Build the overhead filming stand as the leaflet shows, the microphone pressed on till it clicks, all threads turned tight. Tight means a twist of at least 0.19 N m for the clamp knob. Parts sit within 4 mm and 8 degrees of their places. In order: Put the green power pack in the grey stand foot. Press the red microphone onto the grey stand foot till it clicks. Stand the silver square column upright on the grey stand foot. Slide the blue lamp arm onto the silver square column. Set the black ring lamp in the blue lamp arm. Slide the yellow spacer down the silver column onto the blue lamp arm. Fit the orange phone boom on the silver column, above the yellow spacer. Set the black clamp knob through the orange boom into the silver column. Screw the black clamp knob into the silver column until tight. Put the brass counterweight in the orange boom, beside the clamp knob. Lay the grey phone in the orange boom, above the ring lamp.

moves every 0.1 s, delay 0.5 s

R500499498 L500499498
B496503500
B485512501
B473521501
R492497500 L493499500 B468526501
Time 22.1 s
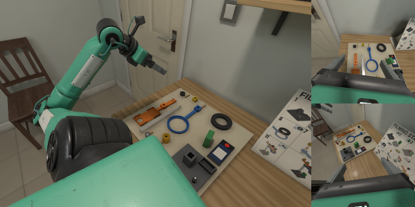C543 R599564271477568569594498534110e631589168 L500574385565568534548499412110e402601341 E559543

B470524501
B480516501
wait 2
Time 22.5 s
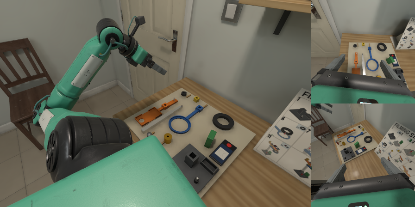C543 R599565271476568569594499534110e631588168 L499574385565568534548499412110e402601341 E559543

hold
hold
R494497500
hold
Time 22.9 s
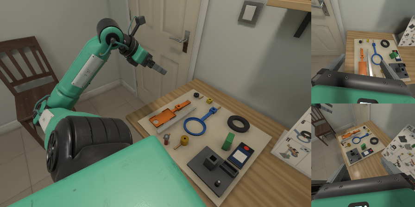C543 R600563271477568569594497534110e634589167 L501574385566567534548498412110e405601341 E559543

hold
hold
hold
hold
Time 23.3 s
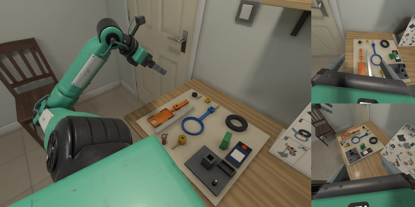C543 R599564271476568569594498534110e631589168 L500574385565568534548499412110e402601342 E559543

E499500
E483500
E455499
E426499
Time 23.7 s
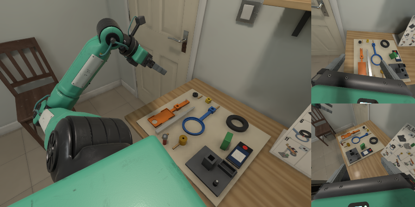C543 R599564271476568569594498534110e631589168 L500574385565568534548499412110e402601342 E559543

E411499
E420499
E447499
hold
hold
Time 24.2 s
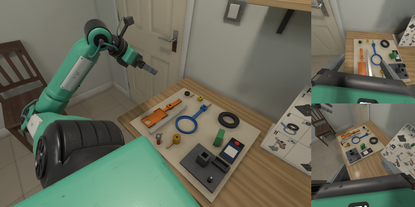C543 R595564281470568567590498543110e637589181 L485574385561568541556499417110e392601331 E553543

hold
hold
hold
hold
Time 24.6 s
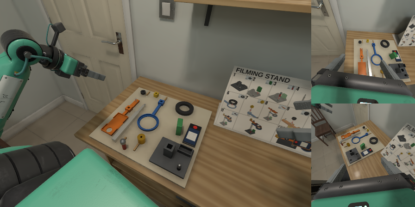C542 R574564307451568554573498568110e644589225 L437574372546568557579499438110e365601293 E535542

R496504503500502500460
R491510508499505499460
R483517514498509498460
R478523519497512498476
R473528523497515498500
R471530526497516498500
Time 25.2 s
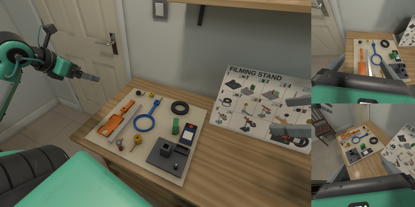C542 R572564309450568553572498570110e644589228 L435574371545568558580499440110e364601290 E534542

R469532527496517498500
R469533527496517498500
R470533526496517498500
R470533526496517499500
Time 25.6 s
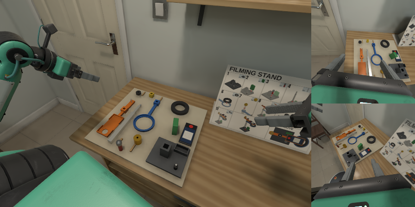C542 R566571315458571557579498561050e642590234 L435574371545568558580499440110e364601290 E534542

R470532526496517499500
R469532525496517499500e460513534
R469532525496517500500
R469532525496516500500
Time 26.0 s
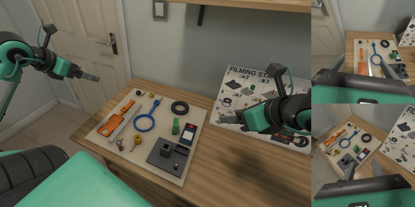C542 R553585326474575561591498540050e632592249 L435574371545568558580499440110e364601290 E534542

R470531525496516500500e465495528
R471531523496516500500e470484528
R477528521497513501500e476484522
R483527517497509501500e478496514
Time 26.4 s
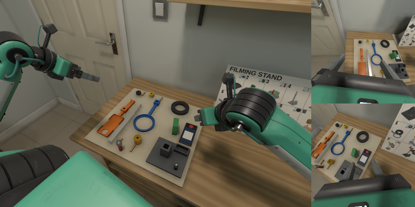C542 R540599338491579561599498517050e617597264 L435574371545568558580499440110e364601290 E534542

R491525513498506501500
R496524510
R500517507500501500500
R501512504
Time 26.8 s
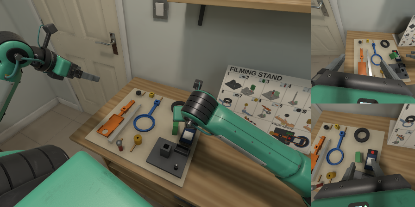C542 R527613349505583556600499493050e602596276 L435574371545568558580499440110e364601290 E534542

hold
R500501499
hold
hold
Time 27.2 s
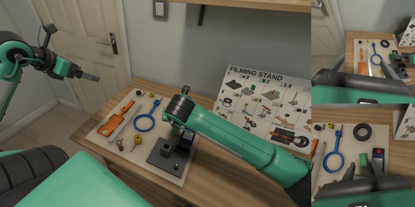C542 R522624355510584553599499483050e595596279 L435574371545568558580499440110e364601290 E534542

hold
hold
hold
hold
hold
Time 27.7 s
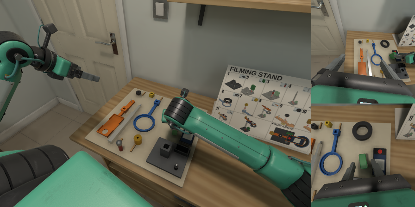C542 R522628356510584553598499483050e594598279 L435574371545568558580499440110e364601290 E534542

R501498498
hold
R501498498
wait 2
R500504501
R500510503
R501514504501500500500
R501515504
R502514504
R501511504
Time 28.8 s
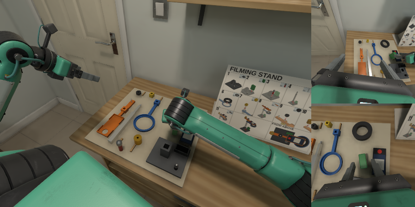C542 R522627356510584553598499483050e594598279 L435574371545568558580499440110e364601290 E534542

R501508504
R501506503
hold
R500500499
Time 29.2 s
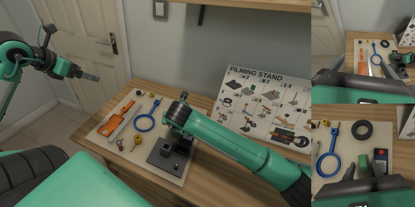C542 R522633358510584553598499483050e594600278 L435574371545568558580499440110e364601290 E534542

R500499498500500500460
R500499498500500500460
R500499499500500500460
R500499499500500500473
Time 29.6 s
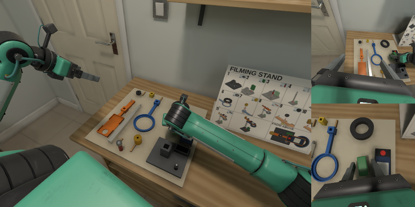C542 R523637360510584553598499483050e593601278 L435574371545568558580499440110e364601290 E534542

R500498499
R500492499
R500484498501498501500
R500477495501495501500
